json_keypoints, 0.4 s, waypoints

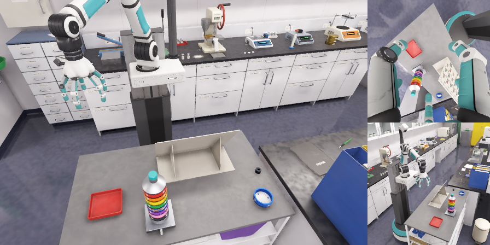R 504 -273 510, 2 -1 -100, 0 100 -1, 138, tips 0 -79 147, 72 -23 148, 45 61 148, -44 61 148, -72 -23 148. Base. Camera 1279 -68 943, -75 18 -64, 24 97 -1
{"arm": {"points": [502.1, -272.5, 629.7, 504.3, -351.9, 510.1, 504.6, -194.4, 509.3], "thumb": [0.0, -79.0, 147.4], "index": [71.9, -23.5, 147.9], "middle": [44.5, 61.2, 147.9], "ring": [-44.5, 61.2, 147.9], "little": [-72.2, -23.4, 147.9]}, "base": [0.0, 0.0, 0.000]}

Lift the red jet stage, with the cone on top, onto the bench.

{"arm": {"points": [616.6, -195.0, 578.3, 621.4, -278.1, 458.7, 621.6, -112.8, 458.1], "thumb": [0.0, -81.0, 146.4], "index": [76.9, -25.5, 146.9], "middle": [47.5, 65.2, 146.9], "ring": [-47.5, 65.2, 146.9], "little": [-77.2, -25.4, 146.9]}, "base": [-0.2, 0.2, 0.000]}
